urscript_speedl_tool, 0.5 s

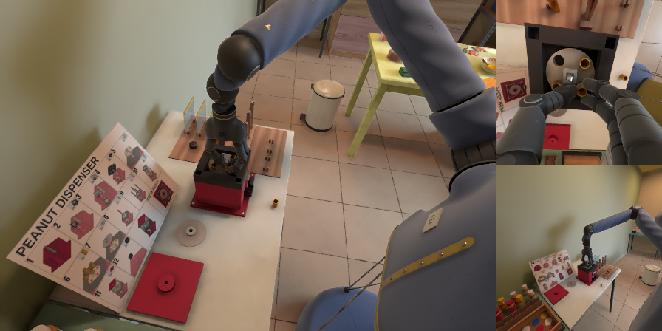R -32 620 571, 4 100 0, 99 -4 -16, 6, tips 0 -14 176, 15 15 177, -15 14 178. Base. Camera 788, 4 74 67, 100 -5 0

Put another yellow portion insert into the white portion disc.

speedl(in_tool([0.000, 0.000, 0.020, 0.00, 0.00, 0.01]), a=5)
rq_move(255)
set_thumb([0.000, 0.000, 0.000])
set_index([0.000, 0.000, 0.000])
set_middle([0.000, 0.000, 0.000])
set_base([0.000, 0.000, 0.000])
